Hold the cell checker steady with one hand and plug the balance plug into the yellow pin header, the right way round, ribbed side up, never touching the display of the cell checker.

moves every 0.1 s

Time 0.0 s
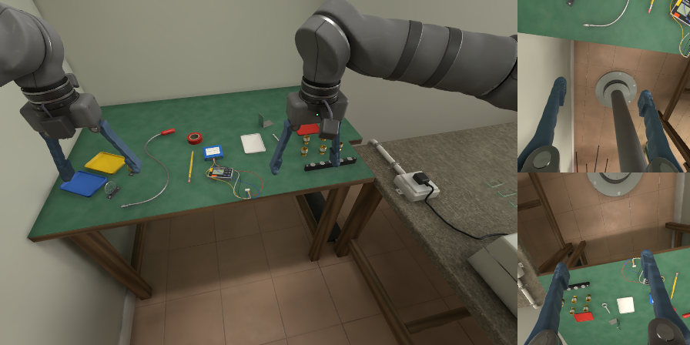C545 R527593347500600500401500483124e605536319 L418591341500600500599500517124e363543281

hold
L504502502
L510505505500500500487
L523511511499499500500
L536518518498498499471
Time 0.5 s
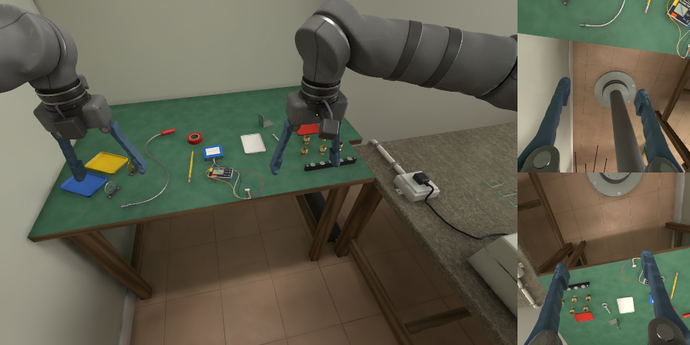C545 R527593347500600500401500483124e605536319 L423594344500600499598500518105e364543284

L549524525497497499500
L556529529496497499481
L560531530496497498500
L561532530496496498481e549518545
L561533530496495498500
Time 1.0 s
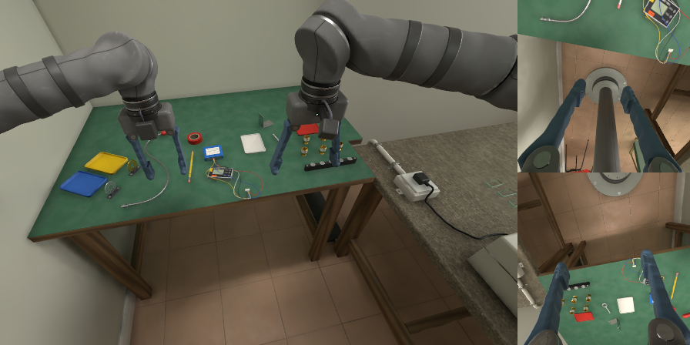C545 R527593347500600500401500483124e605536319 L447606356502600492597500523061e382547303

L561535530495495498486
L561536530495496498500
L560537530496496498497
L559538529496496499500
L557540529497496499500
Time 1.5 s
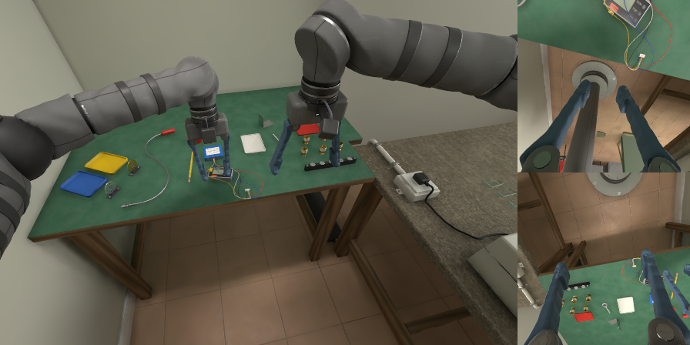C545 R527592347500600500401500483124e605536319 L474622369505598483596500529046e409556319

L554542527498497499500
L550544525499498499500
L542543521
L531540516
L519533510
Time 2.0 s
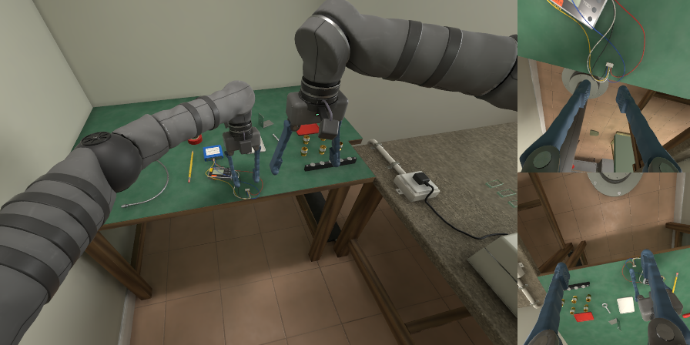C545 R527593347500600500401500483124e605536319 L492641378506598480595501531046e439567323

L509524506
L504514504
hold
L500502501
hold
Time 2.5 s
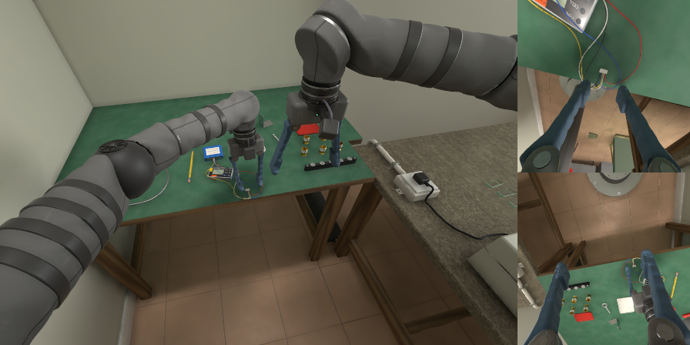C545 R527593347500600500401500483124e605536319 L494646379506598482595500531046e444570322

hold
L500500500500500500487
L499503501
L497507501500502500475
L496513502500504500500
L496517502500506500500
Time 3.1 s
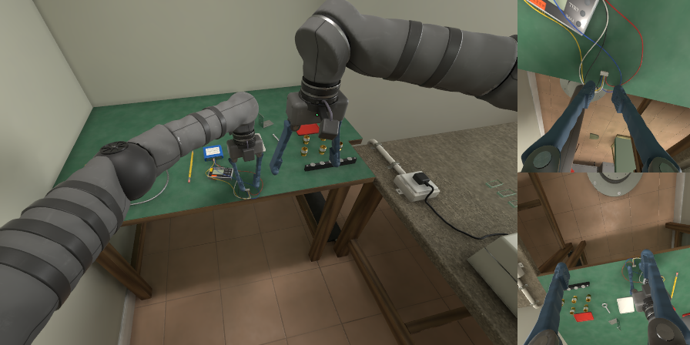C545 R527593347500600500401500483124e605536319 L493648379506598482596500529022e444571322

L497520501500505500500
L498520501
L498517501501502500500
L500515500
L500510500
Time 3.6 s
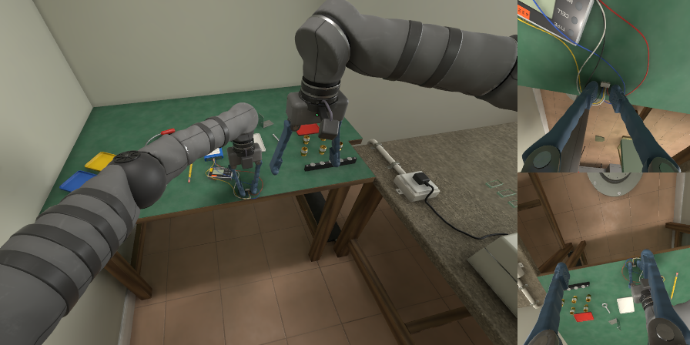C545 R527593347500600500401500483124e605536319 L492655380505598482597500524021e448575321

L500510500500500500500
hold
hold
hold
L500504499
L501500498
